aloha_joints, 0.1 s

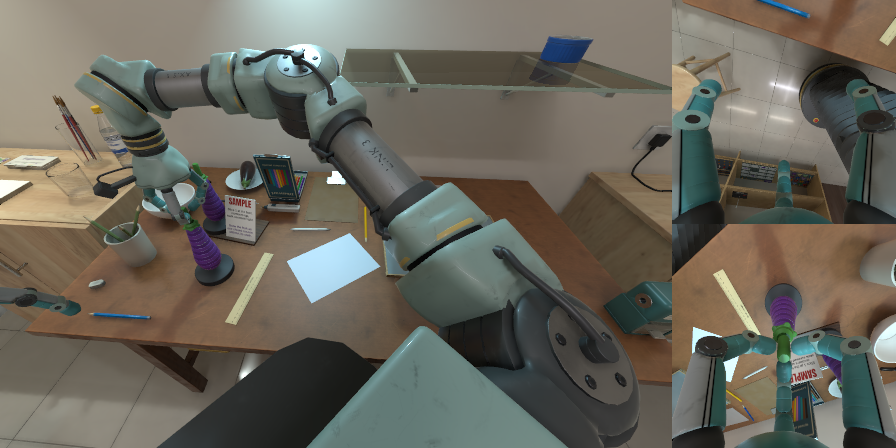R joints 110 12 -109 64 -99 103 -149, 600 -79 200, 1 0 -100, 96 -27 1, 19, tips 0 -18 133, 15 9 132, -15 9 133. L joints 108 41 -94 104 -114 115 -65, 480 201 210, 0 0 -100, 0 -100 0, 142, tips 0 82 147, 71 -41 147, -71 -41 147. Torso joints 259. Base. Head -41 43. Camera 89 -54 549, 55 -48 -69, -66 -75 0
[1.879, 0.714, -1.641, 1.812, -1.986, 2.014, -1.141, 1.00, 0.000, 0.082, 0.147, 0.071, -0.041, 0.147, -0.071, -0.041, 0.147, 1.918, 0.212, -1.910, 1.116, -1.723, 1.798, -2.599, 0.14, 0.000, -0.018, 0.133, 0.015, 0.009, 0.132, -0.015, 0.009, 0.133, 0.259, 0.000, 0.000, 0.000, -0.719, 0.751]

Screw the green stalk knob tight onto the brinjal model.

[1.879, 0.715, -1.641, 1.812, -1.986, 2.014, -1.141, 1.00, 0.000, 0.082, 0.147, 0.071, -0.041, 0.147, -0.071, -0.041, 0.147, 1.918, 0.211, -1.913, 1.115, -1.719, 1.796, -2.676, 0.14, 0.000, -0.018, 0.133, 0.016, 0.008, 0.133, -0.015, 0.009, 0.132, 0.259, 0.000, 0.000, 0.000, -0.719, 0.751]
